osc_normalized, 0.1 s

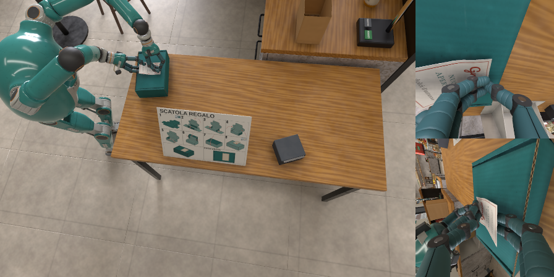R 509 21 126, 81 -4 -58, -58 1 -81, 29, tips 0 -22 146, 12 24 147, -12 24 147. L 593 9 99, 12 -42 -90, 99 -3 14, 0, tips 0 7 144, 12 0 141, -12 -3 146. Base. Camera 885 -874 1364, -5 34 -94, 99 -9 -8

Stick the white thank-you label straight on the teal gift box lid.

[-0.049, 0.001, -0.001, 0.010, 0.010, 0.008, 0.57, 0.000, 0.000, 0.000, 0.000, 0.000, 0.000, 0.000, 0.000, 0.000, 0.000, 0.000, 0.000, 0.000, 0.000, 0.000, 1.00, 0.000, 0.000, 0.000, 0.000, 0.000, 0.000, 0.000, 0.000, 0.000, 0.000, 0.000, 0.000]
